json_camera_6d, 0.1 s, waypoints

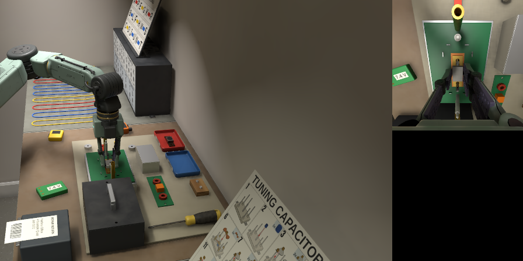R -269 92 1278, -7 89 45, 95 -8 31, 25. Base. Camera 750, 7 -89 -45
{"arm": {"position": [-0.269, 0.092, 1.278], "rotation": [-0.313, -0.448, 0.837, 0.947, -0.081, 0.311], "gripper": 0.025}, "base": [0.000, 0.000, 0.000]}

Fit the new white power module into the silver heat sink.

{"arm": {"position": [-0.269, 0.091, 1.278], "rotation": [-0.313, -0.447, 0.838, 0.946, -0.074, 0.315], "gripper": 0.033}, "base": [0.000, 0.000, 0.000]}
